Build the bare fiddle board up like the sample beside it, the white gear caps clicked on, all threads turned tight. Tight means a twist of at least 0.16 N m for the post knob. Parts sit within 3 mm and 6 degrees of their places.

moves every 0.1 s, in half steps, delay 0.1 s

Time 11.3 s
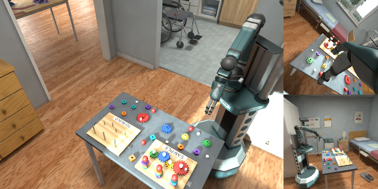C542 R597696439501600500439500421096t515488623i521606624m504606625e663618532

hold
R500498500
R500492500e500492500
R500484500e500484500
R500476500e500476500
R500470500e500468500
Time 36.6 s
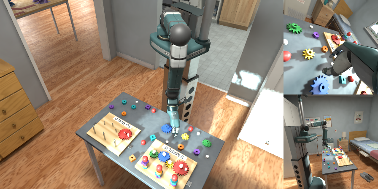C542 R550741432500600500507500400028t515517624i515577625m506544574e543600456

R580504498500480500500
R553502499498488499500
R529500499501494498500
R511500500500498500500
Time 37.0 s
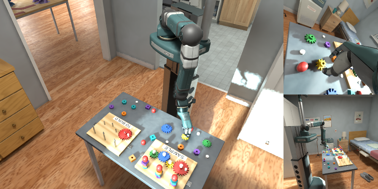C542 R565742432500600500519500402028t515517624i515577625m506544574e555601457

hold
hold
R500512500t500505500i499496500
R500524500
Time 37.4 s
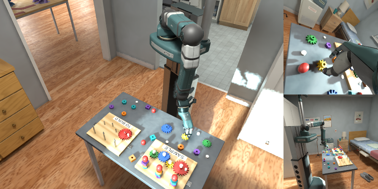C542 R565742431500600500520500402028t515517624i515577625m506544574e556601457

R500530500t500505500i500495500
R500530500t500504500i500495500
R500522500t500504500i500495500
R499514502i500495500
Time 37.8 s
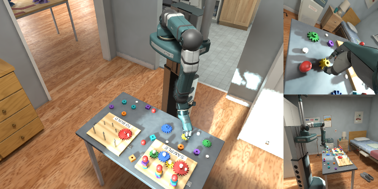C542 R565748431500600500520500402020t515523624i515571625m506544574e557607456

Rt500504500i500495500
R500502500t500504500i500495500
Rt500504500i500495500
Rt500499500i500495500
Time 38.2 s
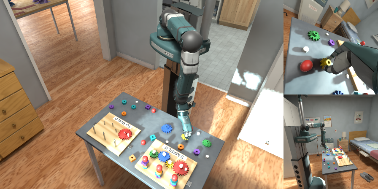C542 R565749431500600500520500402013t515526624i515565625m506544574e557609456

Ri501495500
Rt500504499i500496499
Rt500510498i501493497m500500497
R500498500i501494498
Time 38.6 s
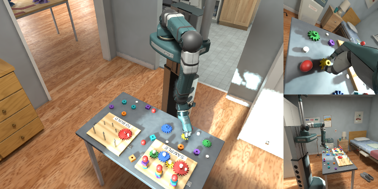C542 R565749431500600500520500402011t515527624i515561625m506544574e557609456

R500486500i501493498m500500497
R496474500500502500500t501508498i501492498m500500497
R480466502500506500500t501509498i501491497m500500497
R459464504500510500500t501510498i502490497m500500497
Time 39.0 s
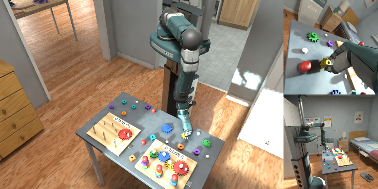C542 R565746431500600500519500402008t515529624i516561625m506544570e556606456

R430470506500518500500t501511498i502489497m500500497
R405478507500524500500t501512497i502489496m500500497
R392484508500528500500
R388488508500530500500t501513497i502488496m500500497
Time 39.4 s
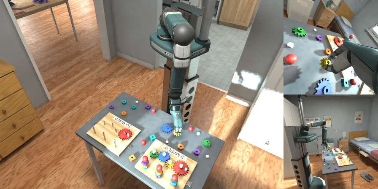C542 R549740433500600500505500400008t515529624i516560625m507544567e546600456

R386490507500530500500
R385490509502530501500
R385490509502528501500m500501498
R385490509499528502500
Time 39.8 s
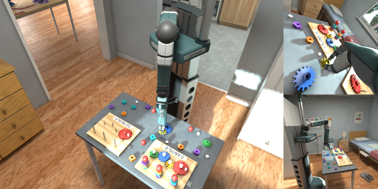C542 R526738434501600500483501401007t515530624i516561625m507544564e529597457

R385490509499528502500
R385488509500528500500
R385488509500528500500
R384488511500528500500
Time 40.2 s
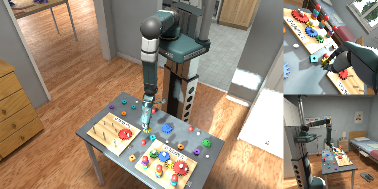C542 R503736435501600500463500407008t515530624i516561625m507545563e512595462

R384490511499526502500
R384490511499524502500
R385488509502522501500
R387488510502522501500
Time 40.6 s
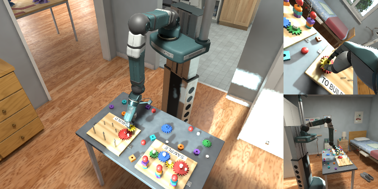C542 R480734436500600500447500415008t515530624i516561625m507545563e498593469

R399494511500520500500
R417502510499516502500
R445512507499510502500
R470516504
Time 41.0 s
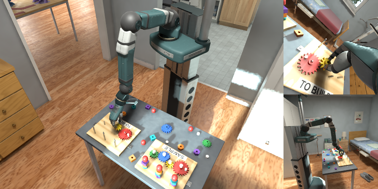C542 R461733437500600500436500423008t515530624i516561625m507545563e488594475

R489514504
hold
hold
hold
R497504501
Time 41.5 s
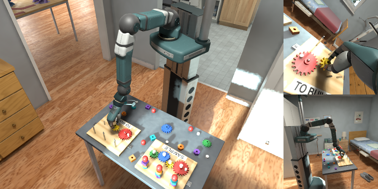C542 R459735438500600500435500424008t515530624i516561625m507545563e486596476

R497508503
R497514501
R499518502
R500520500
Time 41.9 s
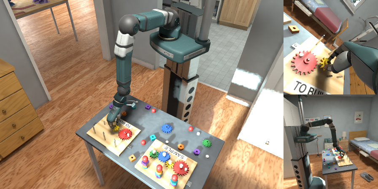C542 R458737438500600500435500424008t515530624i516561625m507545563e486598476

R500520500t502512496i501488496
R502516501505492504500
R501508498507484509500
R501508498506486507500
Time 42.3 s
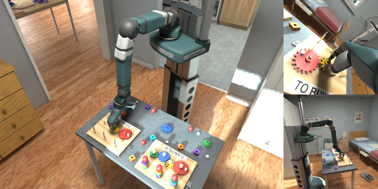C542 R458741438499600501437500423008t516530624i516561625m507545563e486602475

R501514498503494503500
R500518500
R500516500
hold
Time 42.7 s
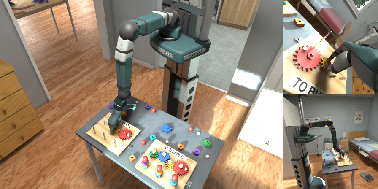C542 R458744438495600504442500419008t517530624i516561625m507545563e486604475

hold
hold
R500502500t500506498i501494498
Rt499500500i500499500
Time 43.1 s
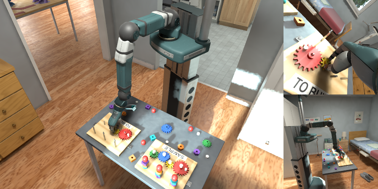C542 R458745438495600504442500419008t517530624i516561625m507545563e486605475

Rt500498500i500502500
R500498500t500496500i500504500
R502484501t500490500i500512500m500500502
R506470502t500488500i500515500m500497504
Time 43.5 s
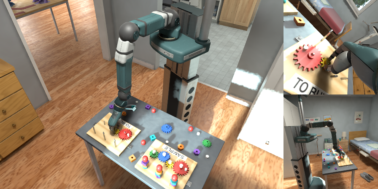C542 R458745438495600503442500419011t516528624i515563625m507545563e486606475

R521464502500498500500t499492500i500511500m500498507
R540468504500494500500m500499508
R571480507500490500500
R598494510499486497500m500501504
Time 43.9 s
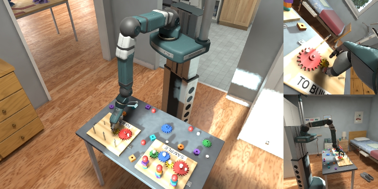C542 R463738438495600503443500418027t516517624i515577625m507543569e488599474

R613504512499484497500m500500503
R617508512499482497500
R618508510499480497500
R618508510499478497500
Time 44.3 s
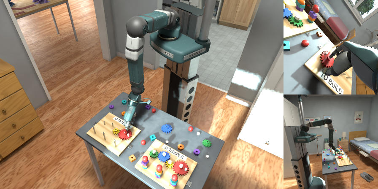C542 R484738441496600502453500412028t515517624i515577625m507543574e497597468

R620508511500478496500
R620508511500476496500
R618508510499474497500
R618508510499472497500
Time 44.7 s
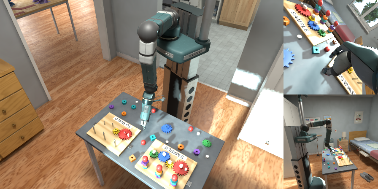C542 R508740444498600501468500405028t515517624i515577625m507543574e511599461

R615508511500472496500
R607508510500474496500
R582506507499480497500
R555502504499486497500
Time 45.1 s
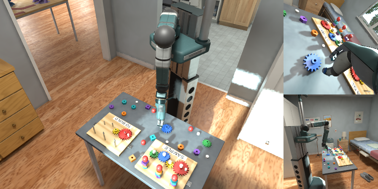C542 R531741446499600500487500401028t515517624i515577625m507543574e529602456

R528500501
R511500500
R504500500500498500500
hold
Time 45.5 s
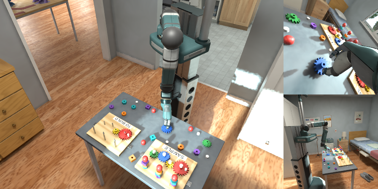C542 R538742447500600500493500400028t515517624i515577625m507543574e535603455

R500500500500500500500
R500502500t500505500i500496500
R500512500
R500524500i500496500
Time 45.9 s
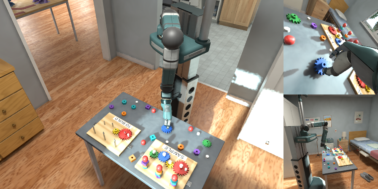C542 R538742447500600500494500400025t515519624i515575625m507543574e535603455

R498530499t500504500i500496500
R500530500i500496500
R500522500t500503500i500496500
R499514502t500503500i500496500
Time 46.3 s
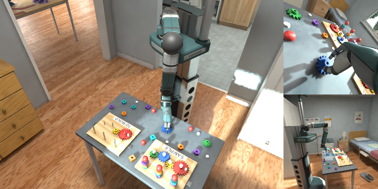C542 R538748447500600500494500400018t516523624i516570625m507543574e535609455

Rt500503500i500496500
R500502500t499504500i499496500
Rt499504500i499496500
Rt500504500i500496500
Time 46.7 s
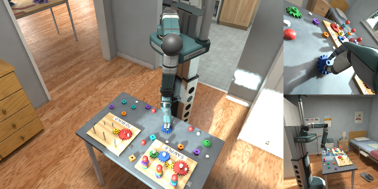C542 R538749447500600500494500400012t515527624i515566625m507543574e535611454

Rt500499500i501495500
Ri501495500
Ri500495500
R499498502t500503499i500498499
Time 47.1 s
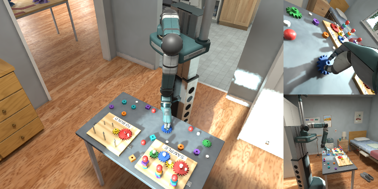C542 R538749447500600500494500400011t515526624i516562626m507543574e535611454

R499488502t501509499i501494498m500500498
R494474499500502500500t501514497i502490496m500500497
R478464501500506500500t501514497i502488496
R455460502500514500500i502487496m500500497
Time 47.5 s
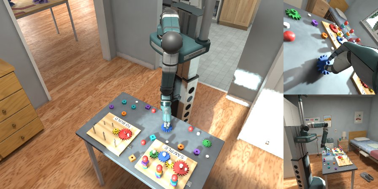C542 R537746447500600500493500400008t515529624i516561625m507543572e535608455

R425468502500522500500m500500497
R401478503500530500500m500500497
R389484504500532500500m500500497
R385486504500532500500
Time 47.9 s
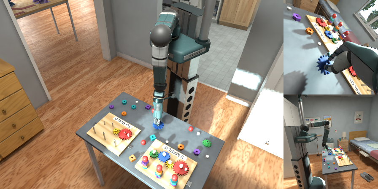C542 R521740447500600500476500403008t515529624i516560625m507543569e522601457

R384486506500532500500m500500497
R384486506500530500500
R382486505502528501500m500500497
R381486507502528501500
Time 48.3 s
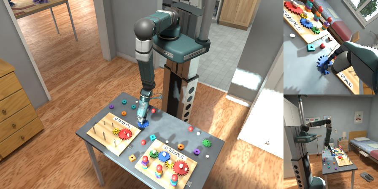C542 R498737448501600500454500411008t515529624i516560625m507543566e505597464

R381486507499526502500
R383486508499526502500m500501498
R385486509500524500500
R386486507500522500500
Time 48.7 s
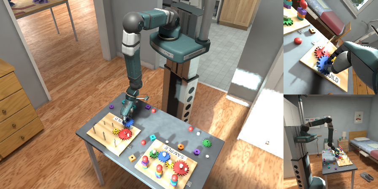C542 R474734448501600500438500421008t515529624i516560625m507544564e491594473

R396492507499518502500
R414498506499514502500
R443510506500510500500
R470516504
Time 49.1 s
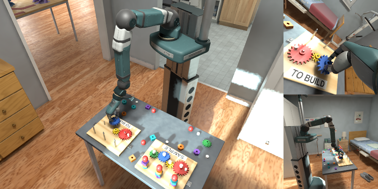C542 R455733449500600500429500430009t515529624i516560625m507544563e482593481

R488512503
hold
R499500502
hold
R500502500500500500500
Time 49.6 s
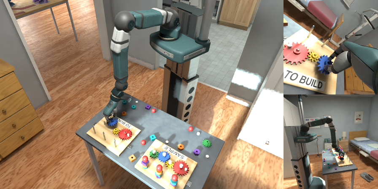C542 R452735449500600500428500431009t515529624i516560625m507544563e481595482

R500504500
R498508499
R498512499
R500518500
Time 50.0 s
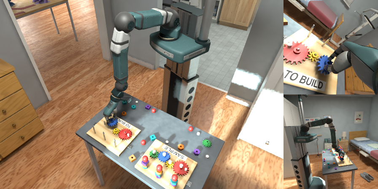C542 R452736449500600500428500431009t515529624i516560625m507544563e480596482

R500520500
R500520500
R500514500503492503500t502514496i502488496
R503508499508484508500
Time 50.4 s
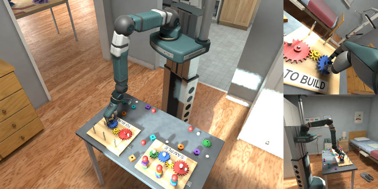C542 R452741449500600500428500430009t515529624i516560625m507544563e480600481

R503502499509482510500
R503502499507484509500
R501508498504490506500
R500514500
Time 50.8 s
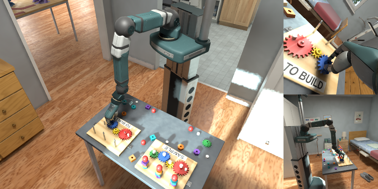C542 R452741449493600505437500422008t516529624i516560625m507544563e480601481

R500516500
R500516500
hold
hold
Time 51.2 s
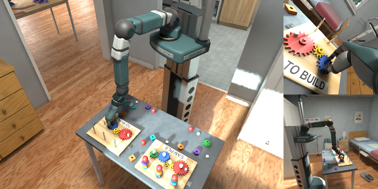C542 R452745449493600505438500422008t516529624i516560625m507544563e480604480

hold
R500502500t500507498i500494498
Rt500499500i500499500
Rt500498500i500502500
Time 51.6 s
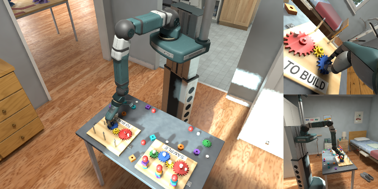C542 R452745449493600505438500422009t515528624i516561625m507544563e480605480

R500500500t500496500i500504500
R502488501t500490500i500513500m500500502
R504472500500498500500t500486500i500517500m500499506
R517464496500496500500t500492500i500512500m499499509
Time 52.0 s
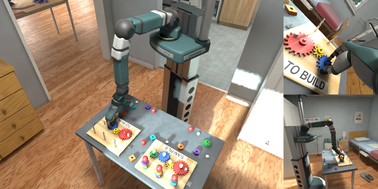C542 R452743449493600505438500422020t515522624i516569625m507544564e480604480

R535466494501494498500t500498500i500505500
R563478486501488498500i499500500m499500505
R587490481500482500500m500500503
R604498477498480499500
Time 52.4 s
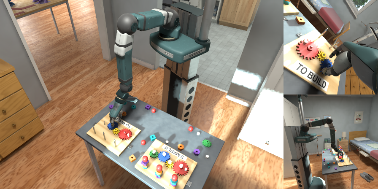C542 R462737447493600505443500418028t515517624i515577625m506543572e484597478

R609502475499478497500
R611504474499478497500
R611504474499476497500
R613504475499476497500
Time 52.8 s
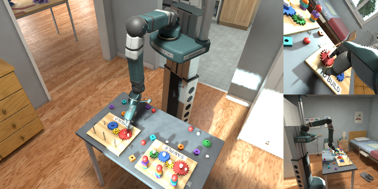C542 R484738443493600503457500410028t515517624i515577625m506543574e495597470

R613506475499474497500
R613506475499474497500
R613504475499474497500
R613502475500474496500
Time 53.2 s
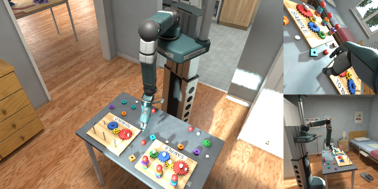C542 R507739438494600502475500403028t515517624i515577625m506543574e510598462

R613504475500474496500
R614504473499474497500
R616504474499474497500
R615504476500474496500
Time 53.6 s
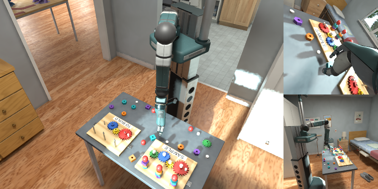C542 R530739433495600500493500400028t515517624i515577625m506543574e527599457

R614504478500474496500
R615504476499474497500
R613502477499476497500
R613502477502478496500
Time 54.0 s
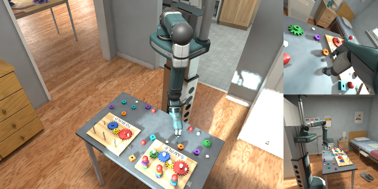C542 R553740428497600499512500401028t515517624i515577625m506543574e545599456

R614504478502478496500
R614504478499478497500
R612504479499478497500
R607504479501480498500
